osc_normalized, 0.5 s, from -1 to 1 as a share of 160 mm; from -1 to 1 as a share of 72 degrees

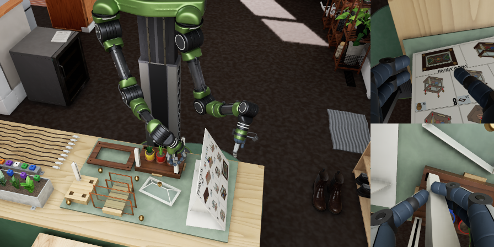R 519 254 959, 0 2 -100, 34 -94 -2, 7, tips 0 -12 145, 12 7 144, -12 17 147. L 436 560 1038, 0 0 -100, 97 -24 0, 59, tips 0 39 145, 12 -38 147, -12 -38 147. Base. Camera 1598 513 2301, -71 -14 -69, -21 98 1

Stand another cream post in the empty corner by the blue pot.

[-0.008, 0.005, -0.002, -0.003, 0.005, 0.003, 1.00, 0.000, -0.038, 0.013, 0.000, 0.030, 0.007, 0.000, 0.027, 0.009, 0.000, -0.002, 0.001, 0.000, 0.000, 0.000, 0.05, 0.000, 0.000, 0.000, 0.000, 0.000, 0.000, 0.000, 0.000, 0.000, 0.000, 0.000, 0.000]
